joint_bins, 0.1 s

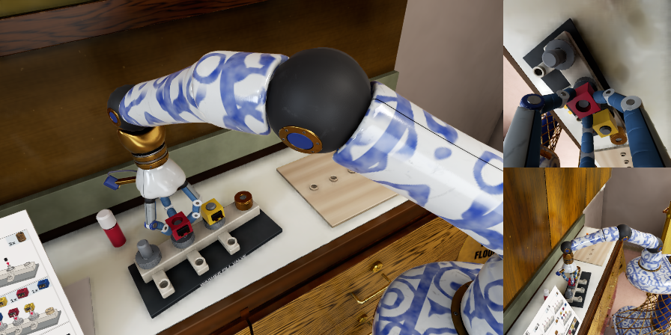R joints -28 53 -30 62 26 74 78, 622 140 99, -7 2 -100, 21 -98 -3, 33, tips 0 -27 146, 16 9 144, -24 15 145. Torso joints 586. Base. Camera 198 358 562, 53 -58 -62, -78 -61 -9

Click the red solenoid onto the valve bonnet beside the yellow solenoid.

128 129 128 129 128 126 128 32 128 128 128 128 128 128 128 128 128 128 128 128 128
